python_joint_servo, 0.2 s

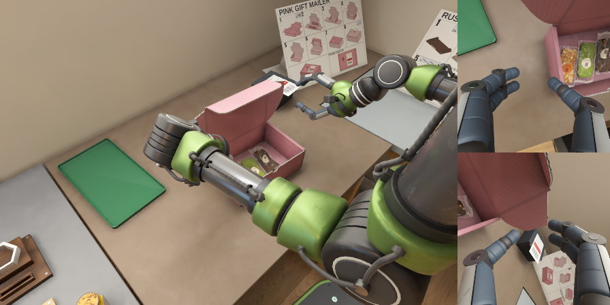R joints -6 -21 108 21 -57 -1, 500 -127 198, 92 21 -32, 37 -29 88, 42, tips 0 -30 146, 12 29 147, -12 30 146. L joints 14 -4 93 47 -95 55, 478 206 125, 32 -14 -94, -27 -96 5, 42, tips 0 30 146, 12 -29 146, -12 -29 147. Torso joints 828. Base. Camera 69 459 692, 55 -43 -72, -61 -79 1
right.servo_j([-0.107, -0.368, 1.889, 0.362, -0.995, -0.009])
right.gripper.move(0.042)
right.move_thumb(0.000, -0.030, 0.146)
right.move_index(0.012, 0.029, 0.147)
right.move_middle(-0.012, 0.030, 0.146)
left.servo_j([0.239, -0.065, 1.621, 0.812, -1.662, 0.968])
left.gripper.move(0.042)
left.move_thumb(0.000, 0.030, 0.146)
left.move_index(0.012, -0.029, 0.146)
left.move_middle(-0.012, -0.029, 0.147)
torso.move(0.828)
base.move(0.000, 0.000, 0.000)

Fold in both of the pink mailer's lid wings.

right.servo_j([0.111, -0.269, 1.842, 0.567, -1.320, -0.191])
right.move_thumb(0.000, -0.029, 0.146)
right.move_index(0.012, 0.030, 0.147)
right.move_middle(-0.012, 0.029, 0.146)
left.servo_j([0.323, -0.039, 1.583, 0.813, -1.751, 0.694])
